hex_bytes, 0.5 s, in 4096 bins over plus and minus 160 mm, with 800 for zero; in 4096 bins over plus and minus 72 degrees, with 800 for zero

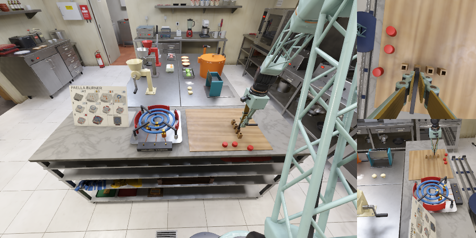R 438 625 653, -1 100 0, -2 0 100, 12. Camera 726, 0 67 75, 100 0 0

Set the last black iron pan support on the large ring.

80D7FF6B1800800800FF4
